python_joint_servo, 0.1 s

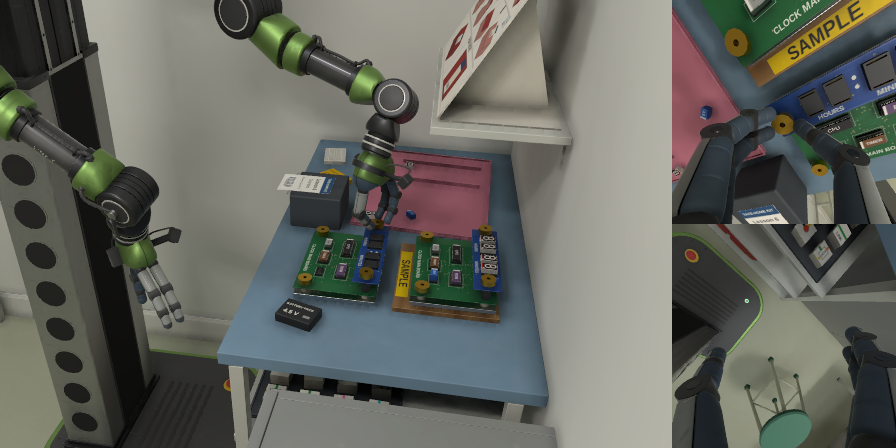R joints 1 -37 91 19 -71 31, 147 -205 783, 26 -13 -96, 70 -65 28, 126, tips 0 -75 146, 12 74 147, -12 74 147. L joints -20 21 53 30 -85 68, 522 20 876, 9 12 -99, -59 -79 -15, 18, tips 0 19 145, 12 -17 147, -12 -17 146. Torso joints 827. Base. Camera 600 -1062 1503, -13 85 -51, 99 15 2
right.servo_j([0.014, -0.649, 1.593, 0.340, -1.240, 0.536])
right.gripper.move(0.126)
right.move_thumb(0.000, -0.075, 0.146)
right.move_index(0.012, 0.074, 0.147)
right.move_middle(-0.012, 0.074, 0.147)
left.servo_j([-0.356, 0.375, 0.931, 0.521, -1.485, 1.192])
left.gripper.move(0.018)
left.move_thumb(0.000, 0.019, 0.145)
left.move_index(0.012, -0.017, 0.147)
left.move_middle(-0.012, -0.017, 0.146)
torso.move(0.827)
base.move(0.000, 0.000, 0.000)

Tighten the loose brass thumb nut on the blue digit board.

left.servo_j([-0.369, 0.428, 0.844, 0.399, -1.647, 0.800])
left.gripper.move(0.003)
left.move_thumb(0.000, 0.017, 0.144)
left.move_index(0.012, -0.015, 0.146)
left.move_middle(-0.012, -0.016, 0.146)
